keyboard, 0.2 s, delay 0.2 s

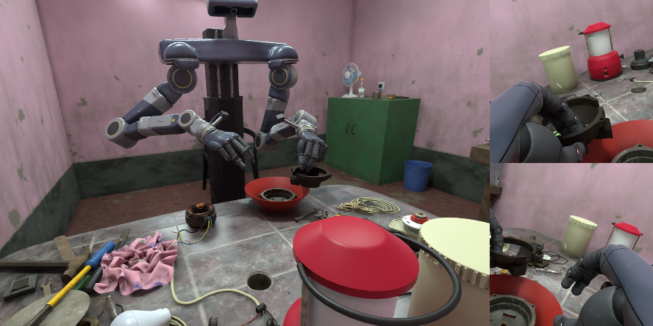R -4 222 736, 56 81 -20, 42 -48 -77, 31, tips 15 24 124, 24 70 126, 6 70 125, -10 40 66, -22 39 59. L 170 246 746, -29 80 -52, -28 44 85, 5, tips 15 -35 124, 23 -55 125, 6 -54 125, -10 -43 56, -22 -42 51. Camera 369, -1 29 96, 100 3 0

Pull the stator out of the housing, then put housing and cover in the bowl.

R> a19 r10 s12 k1 e3 l4 z15 thumb 0 -3 0 index 0 3 0 middle 0 3 0 L> a18 r1 w11 i1 e3 j1 x5
